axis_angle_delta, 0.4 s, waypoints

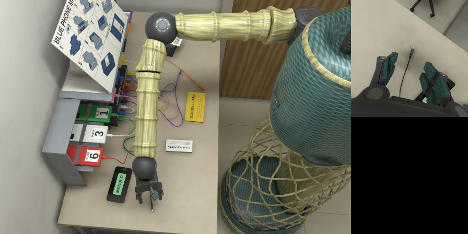R 682 196 67, -1 10 -99, 100 10 0, 66. Base. Camera 617 656 1396, -4 -52 -85, -100 8 0

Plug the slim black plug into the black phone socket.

position: 0.0 -0.1 -1.3; rotation: 0.26 -0.88 -0.39 0.2
base: 0.0 0.0 0.0
